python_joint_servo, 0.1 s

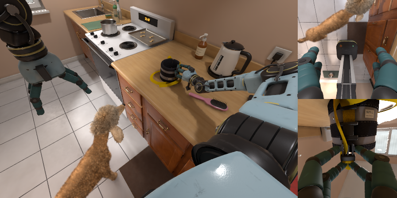R joints -20 91 -22 87 -67 -36 78, 524 -613 310, 95 -27 -13, 28 96 4, 27, tips 19 -21 131, 19 23 133, -19 10 131, -19 -9 131. L joints 113 10 -93 74 -69 98 -25, 472 -1 494, 0 0 -100, 0 -100 0, 112, tips 19 66 131, 19 -66 131, -19 -66 131, -19 66 131. Torso joints 795. Camera 111 -43 767, 53 -41 -74, -61 -79 0
right.servo_j([-0.352, 1.586, -0.392, 1.518, -1.162, -0.630, 1.366])
right.gripper.move(0.027)
right.move_thumb(0.019, -0.021, 0.131)
right.move_index(0.019, 0.023, 0.133)
right.move_middle(-0.019, 0.010, 0.131)
right.move_ring(-0.019, -0.009, 0.131)
left.servo_j([1.976, 0.175, -1.615, 1.297, -1.196, 1.702, -0.431])
left.gripper.move(0.112)
left.move_thumb(0.019, 0.066, 0.131)
left.move_index(0.019, -0.066, 0.131)
left.move_middle(-0.019, -0.066, 0.131)
left.move_ring(-0.019, 0.066, 0.131)
torso.move(0.795)

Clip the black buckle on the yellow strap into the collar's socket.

right.servo_j([-0.351, 1.584, -0.390, 1.516, -1.167, -0.628, 1.368])
right.gripper.move(0.012)
right.move_thumb(0.019, -0.015, 0.130)
right.move_index(0.019, 0.014, 0.131)
right.move_middle(-0.019, 0.007, 0.130)
right.move_ring(-0.019, -0.003, 0.129)
